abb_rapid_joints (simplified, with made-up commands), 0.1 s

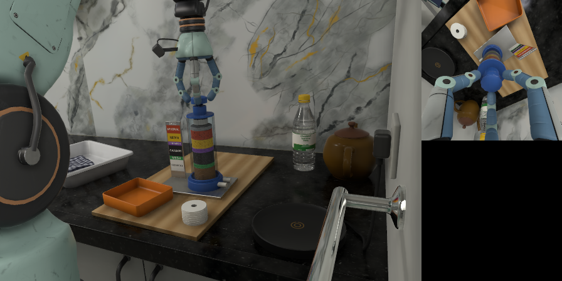R joints 11 24 81 1 69 -18, 524 -99 251, -1 -1 -100, 99 12 -1, 47, tips 0 -31 147, 27 16 147, -28 15 147. Torso joints 286. Base. Camera -265 -252 369, 95 16 -28, 14 -99 -7
MoveAbsJ [10.7,23.6,81.2,0.9,68.9,-17.8], v10, fine, tool0;
g_MoveTo 46.7;
Set_thumb [0.0,-31.3,146.9];
Set_index [27.1,15.5,147.2];
Set_middle [-27.6,15.3,146.9];
Set_torso [286.0];
Set_base [0.0,0.0,0.0];

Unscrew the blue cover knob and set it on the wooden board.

MoveAbsJ [10.8,23.5,81.2,1.2,68.8,9.2], v20, fine, tool0;
g_MoveTo 46.6;
Set_index [27.0,15.4,147.3];
Set_middle [-28.1,15.4,146.9];
